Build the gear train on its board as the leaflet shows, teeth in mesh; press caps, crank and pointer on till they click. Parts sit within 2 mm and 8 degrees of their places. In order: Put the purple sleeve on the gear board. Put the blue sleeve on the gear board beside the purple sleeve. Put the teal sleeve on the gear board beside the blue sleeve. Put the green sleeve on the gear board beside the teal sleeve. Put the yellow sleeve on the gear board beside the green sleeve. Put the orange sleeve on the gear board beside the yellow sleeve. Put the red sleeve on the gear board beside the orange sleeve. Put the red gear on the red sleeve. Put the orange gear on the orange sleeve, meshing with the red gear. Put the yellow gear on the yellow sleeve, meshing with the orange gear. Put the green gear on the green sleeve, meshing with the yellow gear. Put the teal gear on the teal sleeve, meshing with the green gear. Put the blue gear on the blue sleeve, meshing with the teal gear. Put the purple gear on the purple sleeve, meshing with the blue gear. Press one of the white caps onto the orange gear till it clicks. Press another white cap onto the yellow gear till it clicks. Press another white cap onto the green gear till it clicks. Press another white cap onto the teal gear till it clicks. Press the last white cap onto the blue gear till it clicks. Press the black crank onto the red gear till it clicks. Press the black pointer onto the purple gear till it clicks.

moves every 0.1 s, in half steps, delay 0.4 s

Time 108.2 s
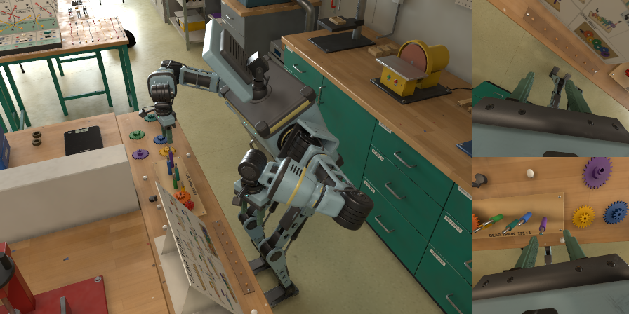C538 R424747604500600499450501587048e426707680 L510737476500600500431500572059e580707456

R486580546500498500500
R492584522
R496572504
R500554498
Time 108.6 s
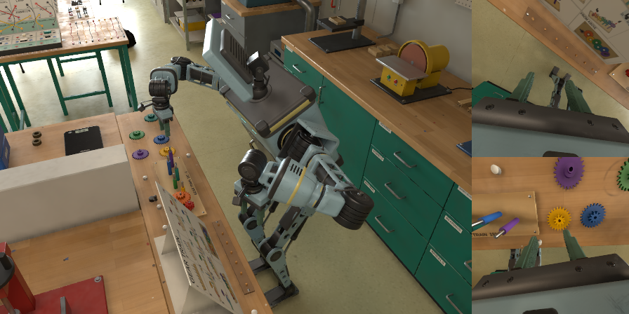C538 R419756622500600500448500585048e435712697 L510737476500600500431500572059e580707456

R500534498
R500514500
hold
hold
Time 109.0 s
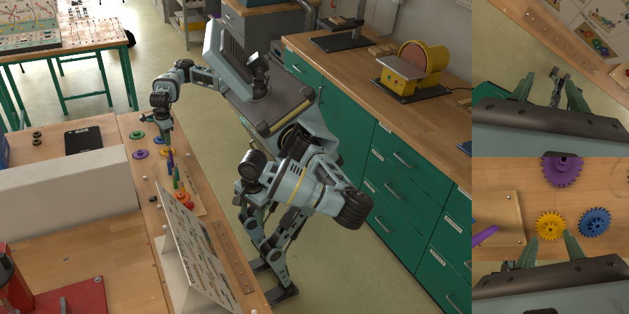C538 R418771625500600500447500585048e437717700 L510737476500600500431500572059e580707456

R500522500e500500502
R500542502
R500542502
R500528502500498500500
